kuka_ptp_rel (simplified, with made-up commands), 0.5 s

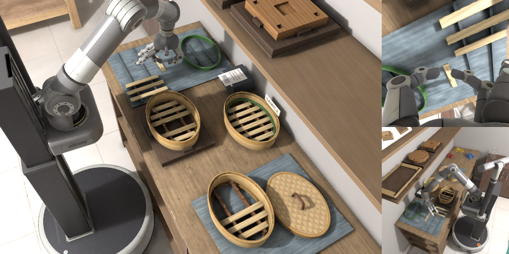R joints 4 41 41 101 -44 61 -126, 527 265 908, -9 4 -99, -92 37 10, 23, tips 0 -25 158, 30 124 157, 0 22 160, -30 122 159. Torso joints 752. Base. Camera 148 -1014 2134, 23 57 -79, 93 -37 0

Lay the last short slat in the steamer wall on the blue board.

PTP_REL {A1 -9.54, A2 7.96, A3 -0.06, A4 -7.75, A5 -8.18, A6 2.70, A7 -12.44}
GRIP(23.3)
